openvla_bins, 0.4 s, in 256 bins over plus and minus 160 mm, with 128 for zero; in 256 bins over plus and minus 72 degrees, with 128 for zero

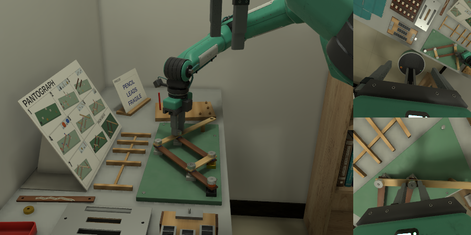R 4 40 1192, 0 91 40, 53 -34 78, 31. L 91 -150 655, 1 92 40, -21 -39 90, 110. Base. Camera 1361, 0 -92 -40

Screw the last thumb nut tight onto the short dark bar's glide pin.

128 128 127 128 149 137 37 128 128 128 128 128 128 255 128 128 128
